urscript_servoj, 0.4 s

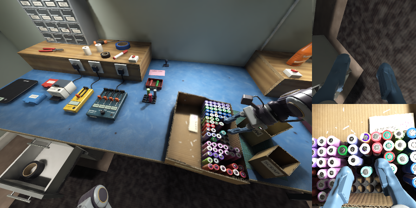R joints 144 38 36 67 70 -75 35, 431 -288 571, 5 57 -82, 100 -9 0, 29. L joints 45 9 34 109 25 105 81, 134 121 102, 69 1 -72, -72 -1 -69, 36. Torso joints 205. Base. Head 0 50. Camera 237 0 932, 64 0 -77, 0 -100 0
servoj([2.5198, 0.6582, 0.6233, 1.1700, 1.2240, -1.3007, 0.6108]) # right
rq_move(152) # right
servoj([0.7813, 0.1564, 0.5901, 1.9088, 0.4421, 1.8373, 1.4164]) # left
rq_move(128) # left
set_torso([0.205])
set_base([0.000, 0.000, 0.0000])
set_head([0.0005, 0.8718])

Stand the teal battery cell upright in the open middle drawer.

servoj([2.4681, 0.7983, 0.7022, 1.3261, 1.1366, -1.1352, 0.6970]) # right
rq_move(163) # right
servoj([0.7807, 0.1570, 0.5914, 1.9099, 0.4420, 1.8391, 1.4149]) # left
